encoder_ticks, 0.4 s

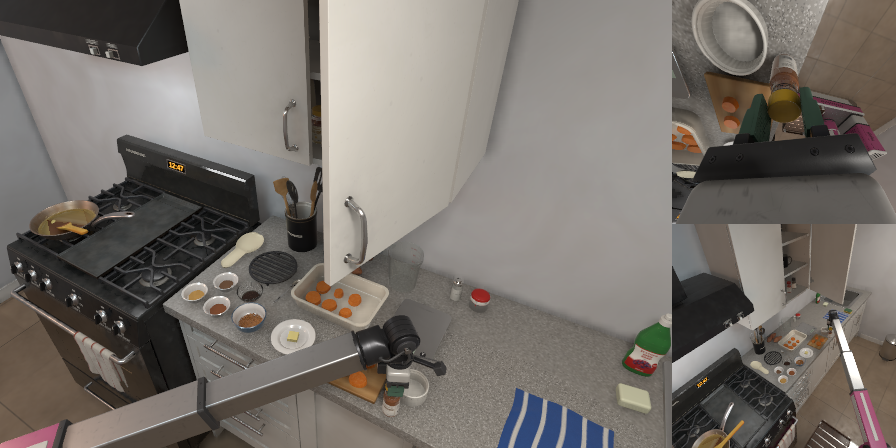R joints 47 105 303 332 0 -104 -164, 713 -836 124, 0 0 -100, -89 -45 0, 38. Camera 63 -1042 1098, 70 41 -58, 50 -86 0
2585,3239,303,332,2047,860,184,38

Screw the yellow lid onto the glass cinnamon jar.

2584,3233,302,331,2047,866,185,28
